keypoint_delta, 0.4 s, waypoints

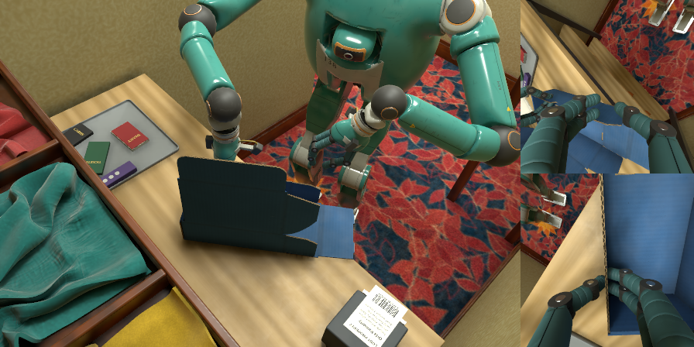R -59 839 674, 0 100 0, -13 0 -99, 0, tips 0 -8 145, 12 6 146, -12 6 147. L 168 802 698, -47 88 7, 87 48 -13, 19, tips 0 19 145, 12 -17 146, -12 -18 147. Base. Camera 1669, 2 77 63, 100 -2 0

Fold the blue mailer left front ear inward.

R500508500500500500500500500t500525485i500482490m500478488 L500500500504502499496498501t500499500i500500500m500501500
